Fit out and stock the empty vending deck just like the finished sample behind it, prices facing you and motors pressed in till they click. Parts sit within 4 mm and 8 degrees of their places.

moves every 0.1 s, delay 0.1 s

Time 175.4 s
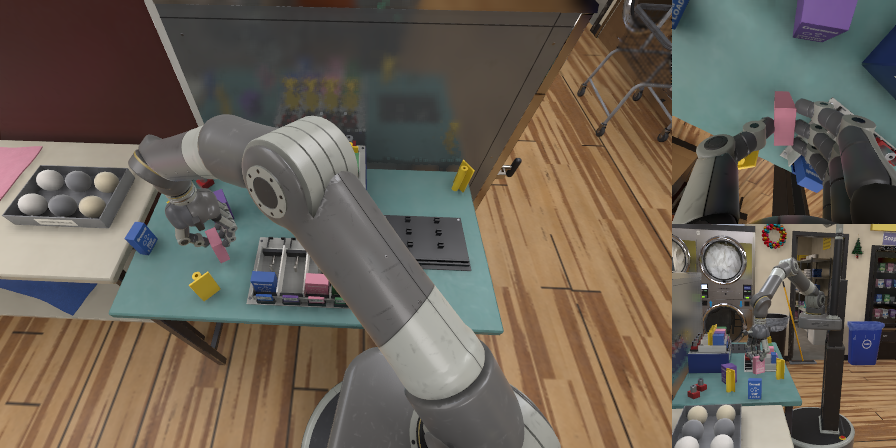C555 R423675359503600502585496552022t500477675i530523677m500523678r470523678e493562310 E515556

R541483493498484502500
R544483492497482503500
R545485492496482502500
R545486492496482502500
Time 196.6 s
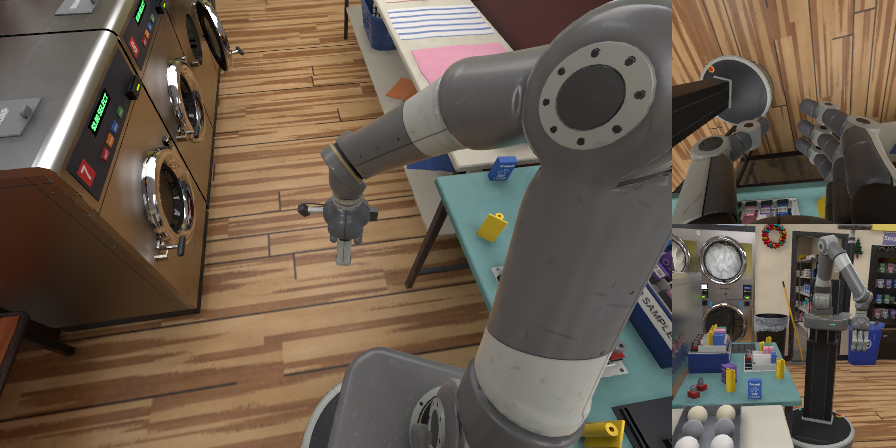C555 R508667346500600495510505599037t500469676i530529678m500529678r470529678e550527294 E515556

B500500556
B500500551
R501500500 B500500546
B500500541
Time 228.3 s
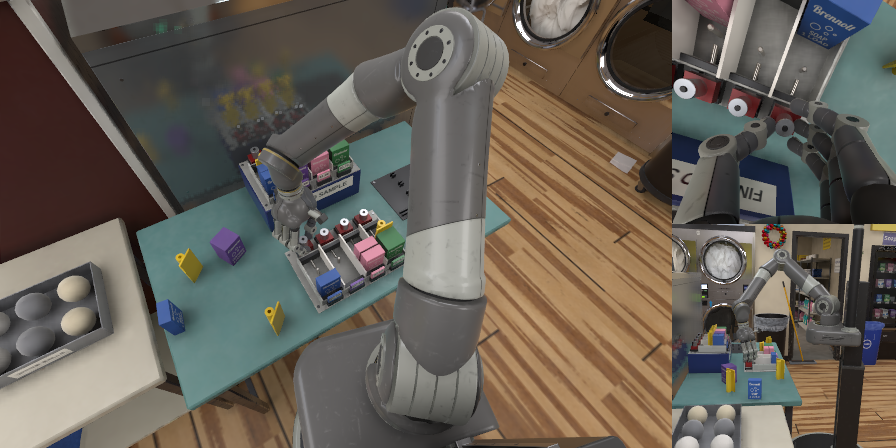C555 R480688365508599488435496424021t500477676i530516677m500522679r470516677e539551343 E486556

hold
hold
R499500500
R499500500500501499500
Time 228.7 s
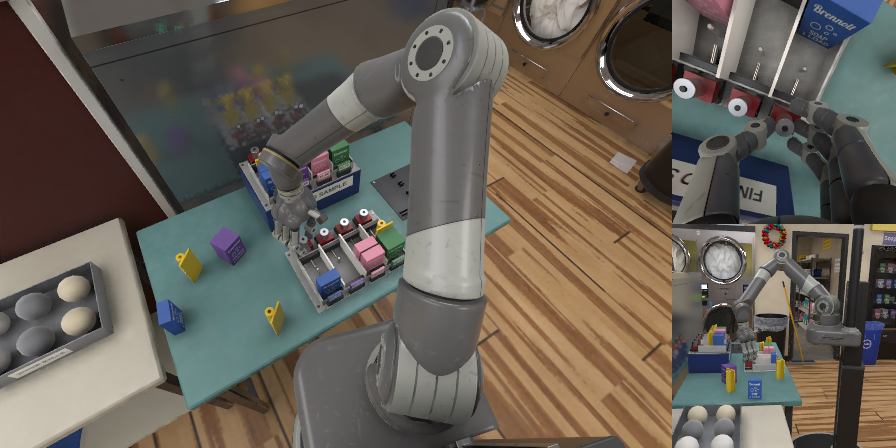C555 R479688366508599488435496424021t500477676i530516677m500522679r470516677e539551344 E486556

R499502500
R499503500t500504499i500501500
R500505500
R500505500m500494498
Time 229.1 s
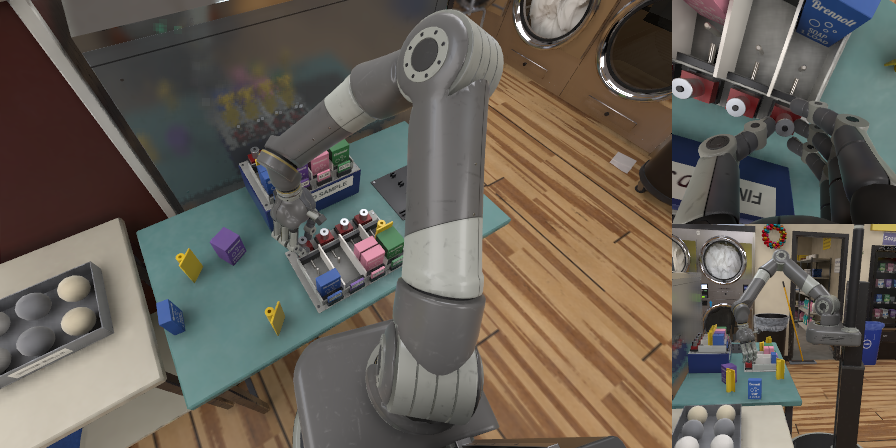C555 R479689365508599488434496425022t500477676i530516677m500522679r470516677e538552344 E486556

R500506500m500493498
R500506500
R500506500
R500507500
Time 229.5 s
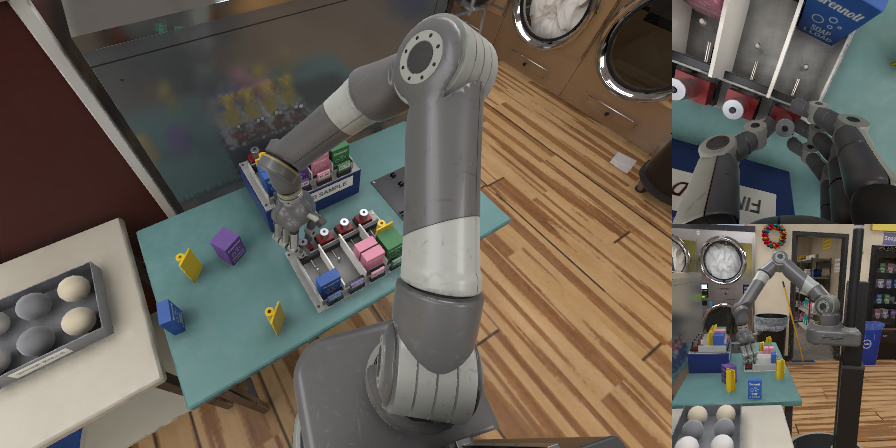C555 R479692366508599488434496425021t500477676i530517677m500522679r470516677e537553345 E486556

R500509500
R501510501
R501513500t500505498i500499499
R500514501t500508497r500499500
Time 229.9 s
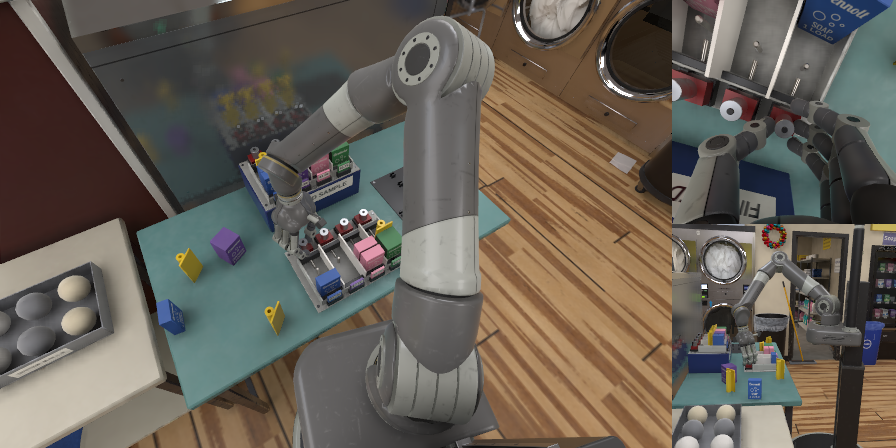C555 R479693366508599488434496425021t500477676i530517677m500522677r470516677e536555347 E486556

R500514501t500510497i500498500r500498500
Rt500513496i500497499m500491499r500497499
R499508500t500516495i500495499m500489499r500495499
R499503500
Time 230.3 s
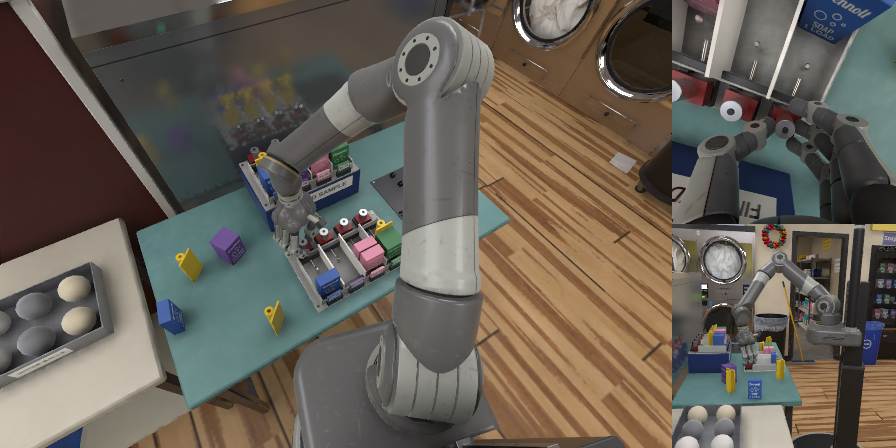C555 R479694366508599488434496425022t500477675i530515677m500522677r470515677e536555347 E486556

R499498500t500515495r500498499
R499494499t500513495i500501500m500490498
R499493499t500509497i500502501m500491498r500503501
R498493499t500506498i500504501m500492498r500504501
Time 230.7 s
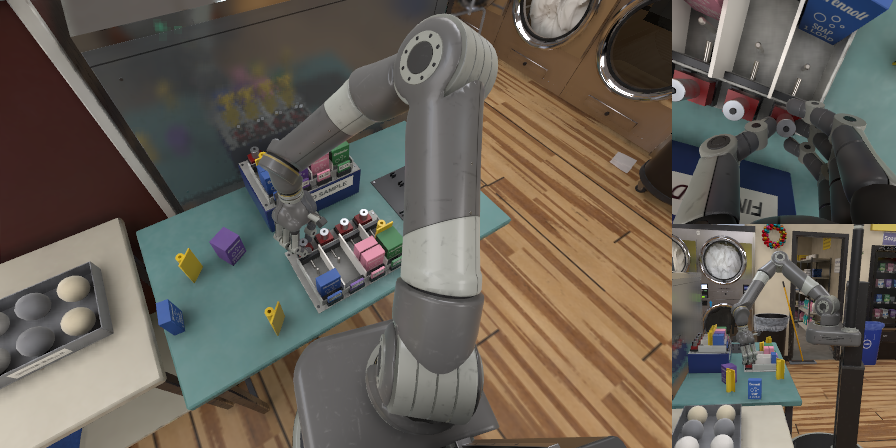C556 R479692366508599487434496425021t500479676i530511676m500523679r470511676e537554345 E486556

Rt500504499r500504502
R499496499t500503499i500504501m500493498r500504501
Rt500503499m500494498
Rt500503499m500495498
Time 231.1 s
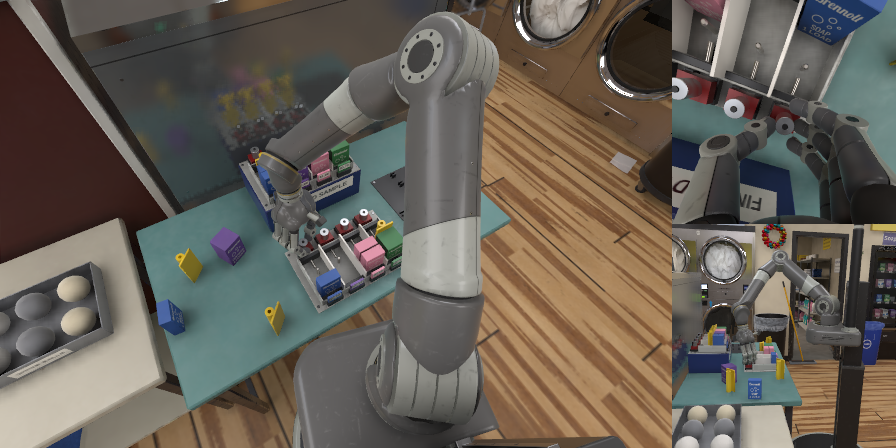C556 R479691366508599488434496425021t500477676i530516677m500522679r470516677e537553345 E486556

R500499500t500502499m500496499
Rt500501500i500499500m500499500r500499500
R500500500t500499500i500500499m500501500r500499500
Rt500498500i500502500m500502500r500502500
R501499500t500497500i500504500m500504500r500504500
R501491500t500496500i500505501m500505500r500505500
R500484499t500495499i500508500m500505499r500509500
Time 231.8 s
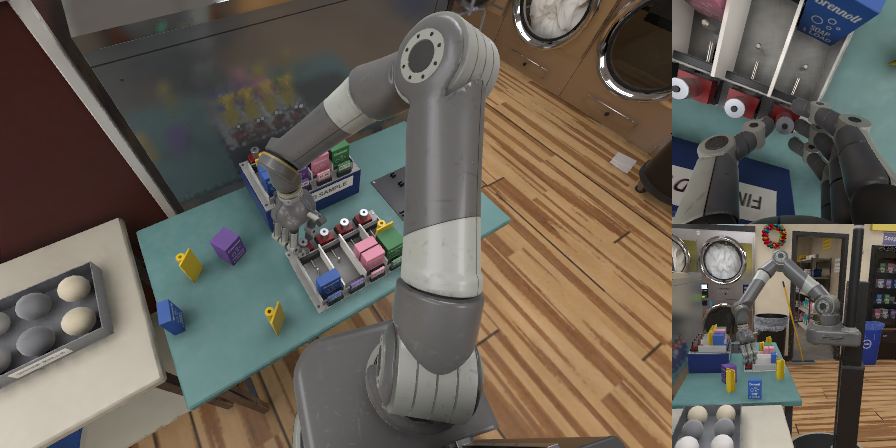C555 R479691366508599488434496425026t500475677i530518677m500524679r470518677e537553345 E486556

R500483499i500507500m500503499
R500486500i500506500m500501499e505494495
R500492501i500504501r500503501
R501497500i500502501m500499500
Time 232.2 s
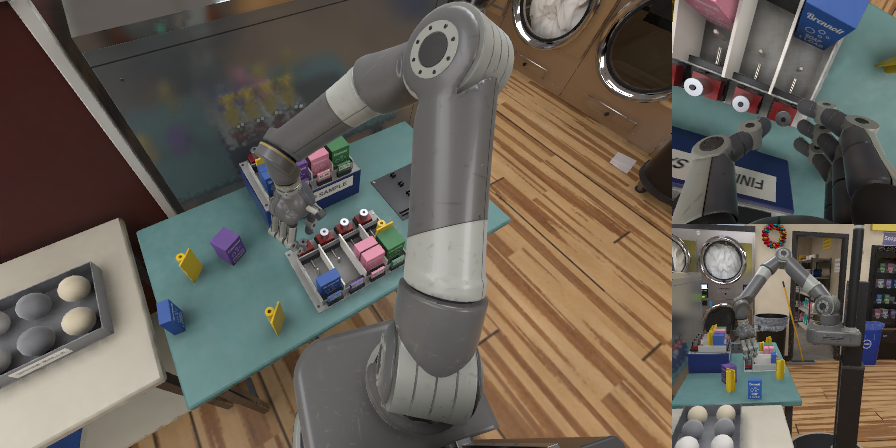C555 R479684366508599488434496425034t500470676i530526677m500528678r470526677e539549342 E486556

hold
hold
hold
R499493500t500496500i500504500m500504500r500504500
R497487500500502500500t500488500i500513500m500513500r500513500
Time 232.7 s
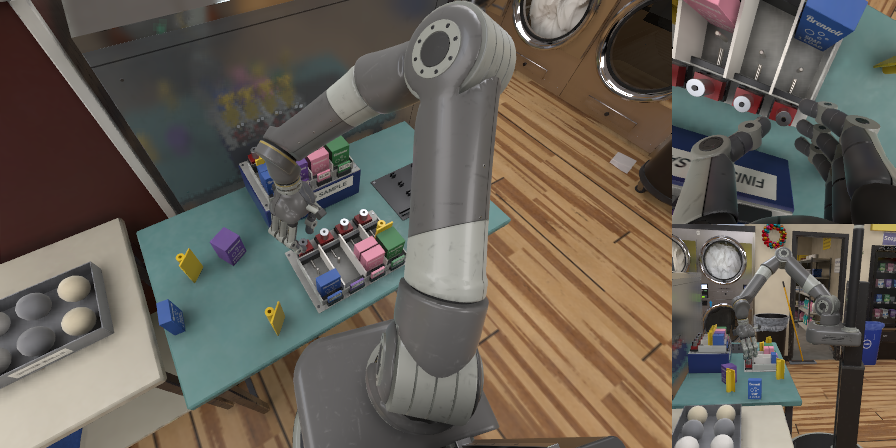C555 R479683366508599488434496425034t500470676i530528678m500528678r470528678e539549341 E486556

R490486500501508500500t500480500i500521500m500521500r500521500
R481489499501515501500t500479500i500521500m500521500r500521500
R471491499502522501500
R465492498503527501500
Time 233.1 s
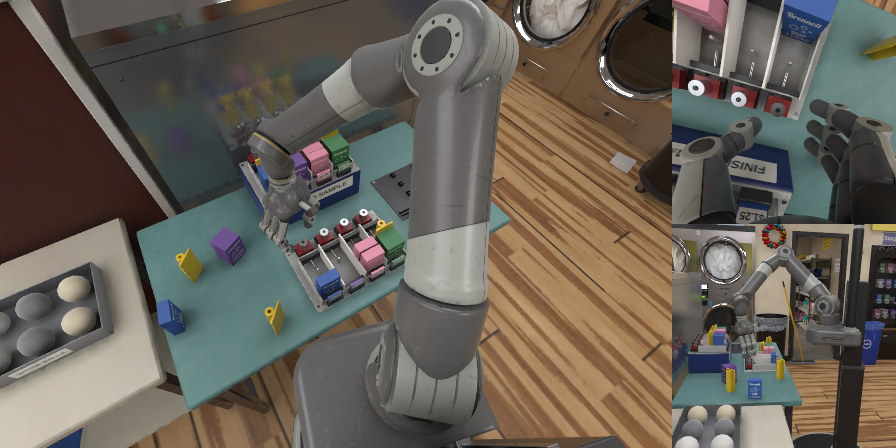C555 R474678365506599488426496433067t500455676i530545678m500545679r470545679e537546339 E486556

R461493497503530501500
R460493498503531501500
R460494498503531501500
R460494498503531501500e475499495
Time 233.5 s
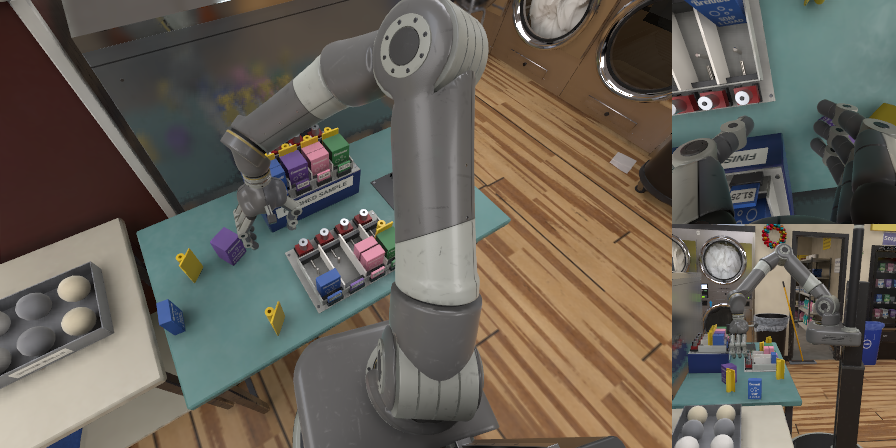C555 R460675365501600490406498466082t500447676i530552678m500552678r470552678e527545337 E486556

R460494497504531500500e473500495
R460495497504530500500e470500493
R462497498503529500500
R465499498503526499500
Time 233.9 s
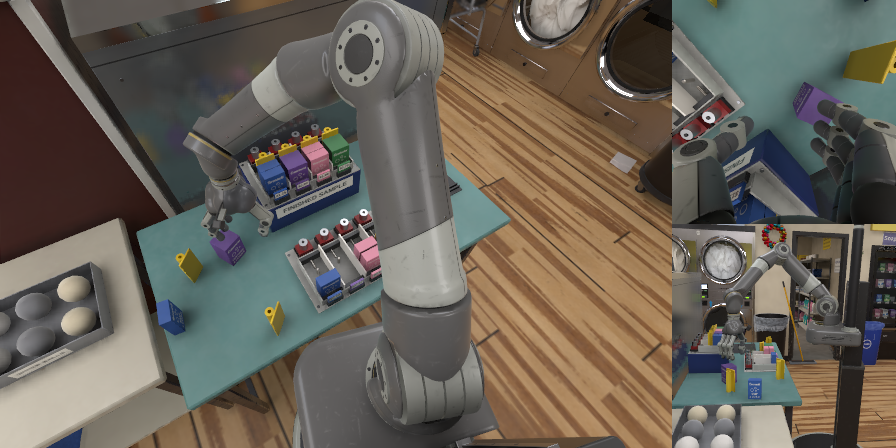C555 R440672364498600497402498519082t500446676i530552678m500552678r470552678e515544335 E486556

R472502498502521499500
R480504498502515500500
R490508499501508500500
R497510500
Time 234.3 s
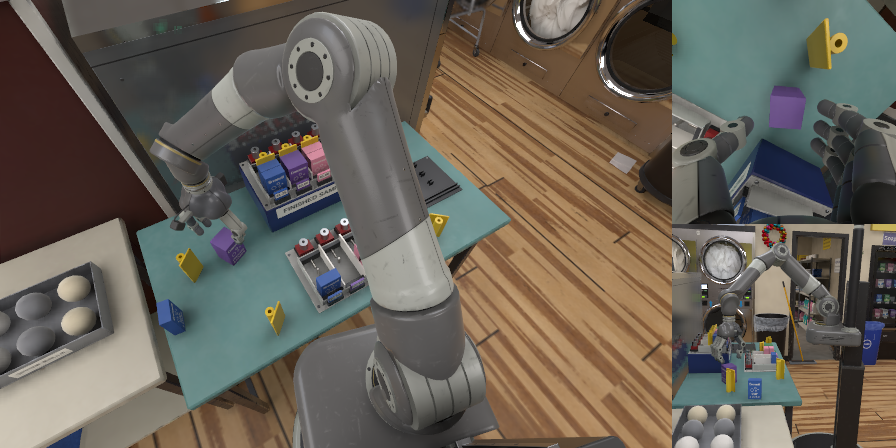C555 R427673363499600500413499550082t500446676i530552678m500552678r470552678e503546333 E486556

R500508500
R500503500501500501500
hold
R501500500
